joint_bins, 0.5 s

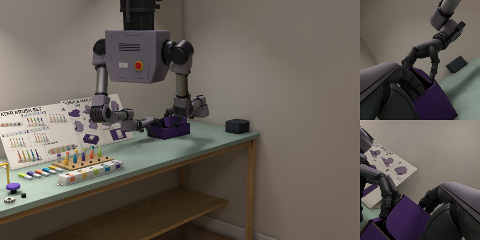R joints 21 -10 73 71 -89 -85, 483 52 107, -2 68 -74, -1 74 68, 52, tips 16 15 125, 24 83 125, 5 81 125, -13 77 122, -34 76 110. L joints -27 -7 112 79 -25 -88, 400 100 58, 67 -28 -69, -64 26 -72, 47, tips 15 -16 124, 23 -78 126, 5 -78 125, -14 -78 122, -35 -78 110. Torso joints 612. Base. Camera -2168 -1206 693, 89 40 -19, 41 -91 0

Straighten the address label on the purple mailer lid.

127 127 132 129 128 130 102 129 98 137 130 146 130 128 135 129 128 131 128 128 128 128 128 128 128 128 128 128 85 128 128 128 128 128 128 128 128 128 128 128 128 128 128 128 128 128 128 128
